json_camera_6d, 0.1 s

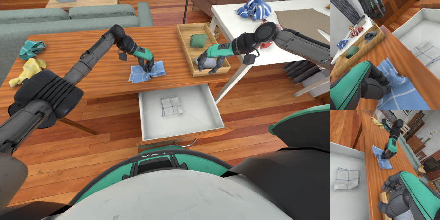R 193 -189 518, -8 38 92, -90 -42 10, 30, tips 15 24 124, 22 70 126, 4 70 125, -12 69 122, -28 72 110. L -97 -229 627, 0 42 91, -98 18 -8, 0, tips 15 -37 126, 19 -52 126, 4 -49 127, -13 -47 122, -28 -49 110. Base. Head -10 58. Camera 1272, 2 -42 -91
{"right": {"position": [0.193, -0.189, 0.518], "rotation": [-0.428, 0.820, -0.379, -0.900, -0.424, 0.099], "gripper": 0.030, "thumb": [0.015, 0.024, 0.124], "index": [0.022, 0.070, 0.126], "middle": [0.004, 0.070, 0.125], "ring": [-0.012, 0.069, 0.122], "little": [-0.028, 0.072, 0.110]}, "left": {"position": [-0.097, -0.229, 0.627], "rotation": [0.195, 0.890, -0.412, -0.981, 0.178, -0.080], "gripper": 0.000, "thumb": [0.015, -0.037, 0.126], "index": [0.019, -0.052, 0.126], "middle": [0.004, -0.049, 0.127], "ring": [-0.013, -0.047, 0.122], "little": [-0.028, -0.049, 0.110]}, "base": [0.000, 0.000, 0.000], "head": [-0.176, 1.013]}

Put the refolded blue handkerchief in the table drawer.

{"right": {"position": [0.193, -0.189, 0.518], "rotation": [-0.428, 0.820, -0.379, -0.900, -0.424, 0.100], "gripper": 0.031, "thumb": [0.015, 0.024, 0.124], "index": [0.022, 0.070, 0.126], "middle": [0.004, 0.070, 0.125], "ring": [-0.013, 0.070, 0.122], "little": [-0.028, 0.071, 0.109]}, "left": {"position": [-0.098, -0.227, 0.631], "rotation": [0.195, 0.889, -0.415, -0.981, 0.176, -0.084], "gripper": 0.000, "thumb": [0.019, -0.070, 0.111], "index": [0.019, -0.036, 0.119], "middle": [0.005, -0.039, 0.121], "ring": [-0.013, -0.047, 0.122], "little": [-0.028, -0.050, 0.110]}, "base": [0.000, 0.000, 0.000], "head": [-0.176, 1.012]}
